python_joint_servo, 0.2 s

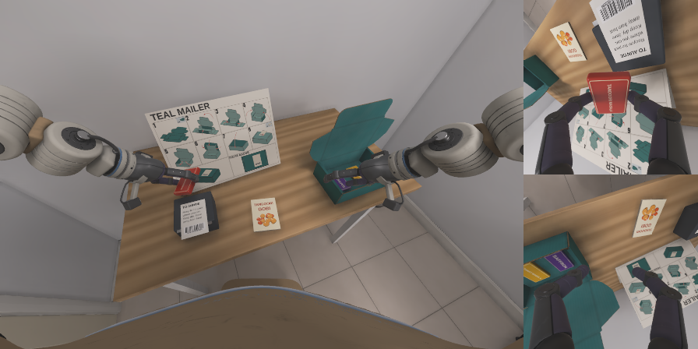R joints 104 60 -102 134 -56 -9 68, 376 -212 1042, 36 39 -85, -13 92 37, 65, tips 0 -41 146, 0 41 146. L joints 104 60 -102 133 -56 -9 69, 377 217 1041, 36 -40 -85, 13 92 -38, 49, tips 0 32 146, 0 -33 147. Torso joints 571. Base. Head 0 52. Camera 93 4 1433, 62 0 -79, 0 -100 0
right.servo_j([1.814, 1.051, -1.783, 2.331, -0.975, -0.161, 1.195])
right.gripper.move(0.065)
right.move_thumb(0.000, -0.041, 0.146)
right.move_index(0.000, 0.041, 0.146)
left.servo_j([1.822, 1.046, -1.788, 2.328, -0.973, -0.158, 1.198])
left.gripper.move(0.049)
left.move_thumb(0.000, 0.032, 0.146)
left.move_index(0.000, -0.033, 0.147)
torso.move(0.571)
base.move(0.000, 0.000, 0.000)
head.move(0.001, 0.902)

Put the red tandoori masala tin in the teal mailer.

right.servo_j([1.813, 1.058, -1.784, 2.330, -0.973, -0.159, 1.187])
right.move_thumb(0.000, -0.042, 0.146)
right.move_index(0.000, 0.040, 0.146)
left.servo_j([1.823, 1.039, -1.788, 2.329, -0.975, -0.160, 1.206])
left.gripper.move(0.034)
left.move_thumb(0.000, 0.015, 0.141)
left.move_index(0.000, -0.006, 0.139)
base.move(0.000, -0.025, 0.016)
